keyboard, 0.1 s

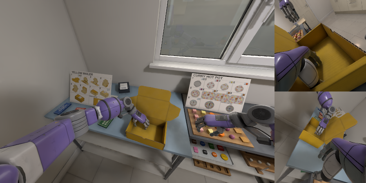R 361 461 259, 2 100 6, -87 -1 49, 42, tips 15 18 124, 21 75 125, 4 75 126, -13 76 122. L 20 598 377, 2 100 1, -95 2 31, 56, tips 18 -14 124, 21 -85 125, 4 -85 125, -12 -86 122. Base. Camera 1396, 0 60 80, 100 0 0

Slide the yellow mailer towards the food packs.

R> d18 r2 s2 k1 e2 j1 L> a11 w9 z10 thumb -1 1 0
